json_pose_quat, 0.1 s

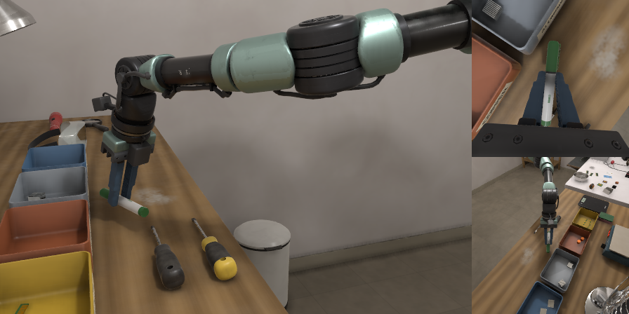R 580 -355 952, 18 -31 -93, -88 -48 -1, 16. Camera 618 420 1262, -31 -90 -30, -95 32 0
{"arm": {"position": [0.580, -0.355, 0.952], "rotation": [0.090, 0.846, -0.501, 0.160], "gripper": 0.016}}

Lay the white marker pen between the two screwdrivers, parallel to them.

{"arm": {"position": [0.560, -0.325, 0.970], "rotation": [0.100, 0.817, -0.547, 0.150], "gripper": 0.000}}
